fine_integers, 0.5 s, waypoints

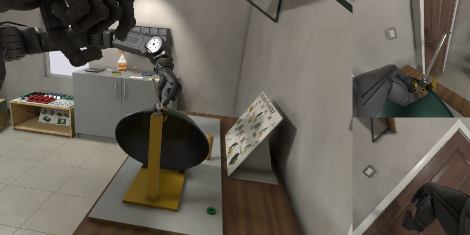R 602 -279 510, 64 0 -77, 77 0 64, 11, tips 14 23 91, 14 56 92, 5 36 62, -8 34 55, -17 33 50. L 567 216 315, -21 -48 -85, -92 40 0, 3, tips 12 -27 105, 13 -49 106, 5 -38 54, -8 -35 49, -18 -34 45. Base. Camera 701 -531 538, -11 94 -33, 99 15 8
60219,-27851,50953,18200,18176,6535,1071,1427,2286,9086,1440,5611,9198,504,3624,6218,-795,3358,5531,-1737,3321,5043,56718,21600,31517,14522,-22113,4138,309,1240,-2745,10473,1318,-4868,10640,549,-3760,5446,-807,-3504,4947,-1770,-3418,4495,0,0,0

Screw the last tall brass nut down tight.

60184,-27836,50955,18200,18173,6539,1079,1421,2306,9084,1501,5526,9196,503,3626,6229,-798,3362,5485,-1772,3321,4984,56398,21519,31458,21597,-16681,6152,663,1230,-2687,10446,1225,-5178,10618,551,-3760,5646,-807,-3404,5146,-1770,-3318,4695,-2,0,2
